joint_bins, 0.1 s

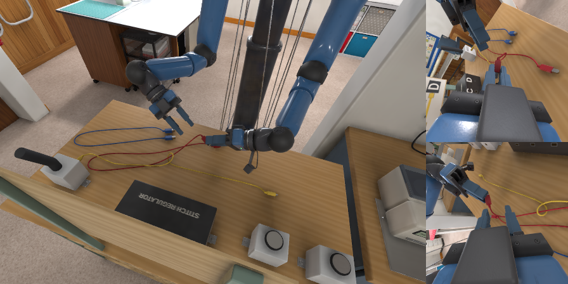R joints 30 6 100 56 -104 -39, 491 -250 141, 33 73 -60, 52 -66 -53, 36. L joints -20 23 65 66 -77 -146, 512 -157 119, -12 -91 -41, -45 41 -79, 13. Torso joints 795. Base. Camera 940 -109 632, -64 -6 -77, -17 98 6

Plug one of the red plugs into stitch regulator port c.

127 128 128 129 128 129 97 128 129 127 129 127 125 0 128 128 128 128
